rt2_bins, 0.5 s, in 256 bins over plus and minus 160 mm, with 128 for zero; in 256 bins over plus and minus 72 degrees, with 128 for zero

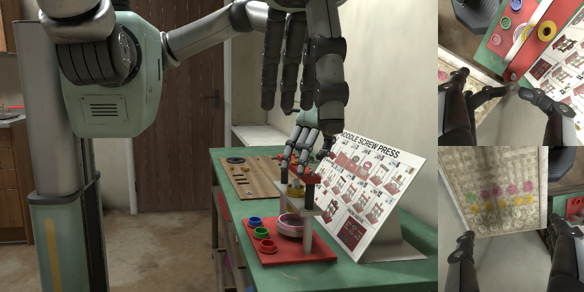R 376 -547 439, 0 0 -100, 0 100 0, 126, tips 0 -75 145, 23 74 147, 0 74 147, -23 74 147. L 524 -116 261, 0 1 -100, 80 59 0, 17, tips 0 21 130, 23 -78 145, 0 -14 130, -23 -78 145. Base. Camera 291 -858 469, 1 97 -22, 100 -1 -1

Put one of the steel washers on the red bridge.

0 128 128 128 128 128 128 0 128 128 128 128 128 128 128 128 128 128 128 128 125 134 120 128 128 128 252 128 128 127 128 128 128 128 127 128 128 128 128 128 128 128
